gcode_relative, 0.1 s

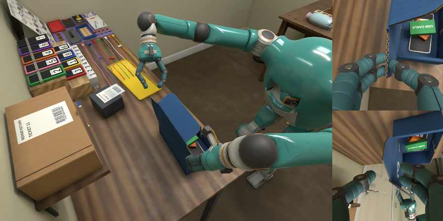R 715 -190 220, 25 66 -70, -96 25 -11, 37, tips 0 -28 145, 12 27 147, -12 26 147. L 732 141 183, 21 -52 -83, -98 -11 -18, 0, tips 0 8 145, 12 -7 146, -12 -5 146. Base. Camera 936 368 739, -29 -60 -75, -89 46 -2

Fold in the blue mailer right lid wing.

T1 G91 G1 X3.6 Y1.0 Z-0.2 A-2.3 B-1.0 C2.1 S36.9
